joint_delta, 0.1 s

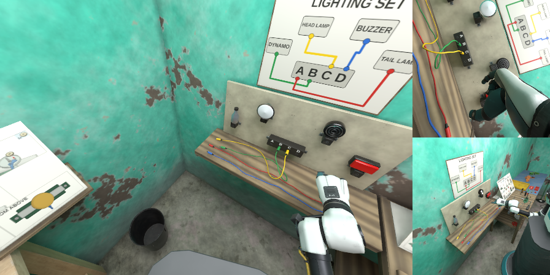R joints -9 14 121 -23 -41 1, 467 -345 127, 53 -51 -68, 85 22 49, 50, tips 15 2 124, 14 92 125, 7 43 75, -10 40 66, -21 39 59. Torso joints 342. Base. Head 13 41. Camera 91 15 649, 71 17 -68, 22 -98 -1

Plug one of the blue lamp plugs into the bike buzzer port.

R518511536512319549500t500500500i500500500m500500499r500500500l500500500 B500500500 E500500
